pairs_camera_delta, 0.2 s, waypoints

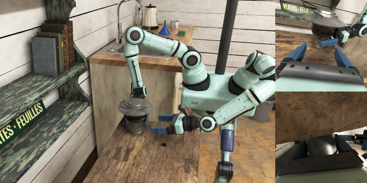R -11 146 1109, -9 65 -75, 100 5 -8, 86. L 89 146 1065, -89 7 44, 38 -40 83, 94. Camera 1401, 1 -90 -44

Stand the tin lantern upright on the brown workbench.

R: position x=+0 y=-1 z=+0 rotation rx=+0.2 ry=+0.6 rz=+0.4 grip=+8 | L: position x=+0 y=-1 z=+0 rotation rx=+0.0 ry=+0.3 rz=+0.2
